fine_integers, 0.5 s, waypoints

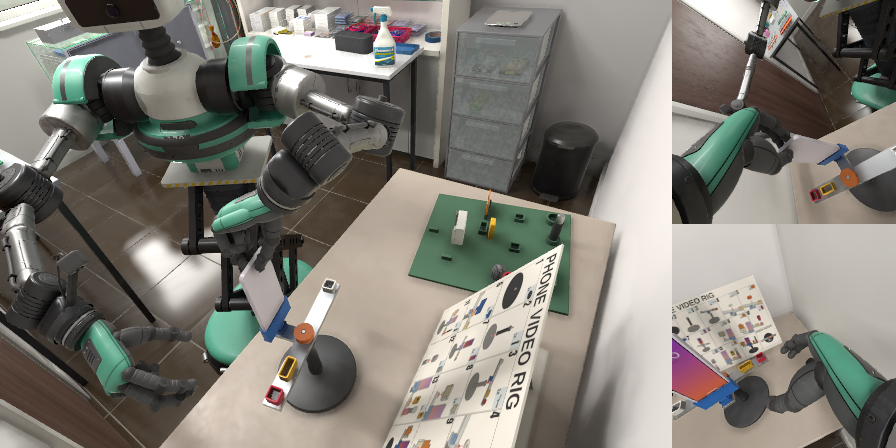R 610 163 212, -31 70 -64, 92 40 -1, 72, tips 14 3 124, 24 90 126, 6 91 125, -10 40 66, -21 39 60. L 508 277 314, 24 -14 -96, 32 95 -6, 3, tips 15 -39 123, 23 -57 125, 6 -57 125, -10 -42 56, -22 -42 51. Base. Camera 869 474 721, -72 -14 -68, -7 99 -12
61023,16344,21207,-12832,-19581,-5890,7237,1449,308,12445,2358,9030,12554,586,9061,12523,-983,4009,6608,-2136,3929,5960,50773,27653,31450,4532,28433,-1533,323,1508,-3866,12331,2343,-5693,12469,628,-5684,12485,-1014,-4243,5608,-2203,-4186,5097,0,0,0

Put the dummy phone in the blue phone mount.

61049,16358,21187,-12833,-19578,-5886,7163,1416,320,12440,2356,9047,12553,650,9043,12533,-950,4023,6571,-2067,3935,5884,50818,27639,29962,4658,28414,-1539,0,1805,-6130,11324,2143,-4592,12068,519,-4632,11981,-1019,-4303,5601,-2166,-4187,5085,-7,-14,-4
